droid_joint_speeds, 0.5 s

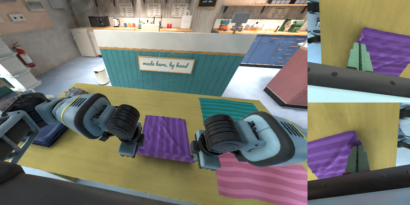R joints 95 40 -83 134 75 -97 2, 344 -135 932, 7 0 -100, -100 0 -7, 2. L joints 100 36 -87 133 76 -93 6, 343 115 933, 8 -1 -100, 100 0 8, 3. Torso joints 449. Base. Head 9 43. Camera 171 12 1368, 72 11 -68, 15 -99 0

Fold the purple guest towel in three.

[-0.04, -0.04, -0.01, -0.35, 0.01, 0.09, -0.31, 1.00, -0.06, -0.03, -0.01, -0.34, 0.02, 0.08, -0.27, 0.96, 0.000, 0.000, 0.000, 0.000, 0.00, 0.00]
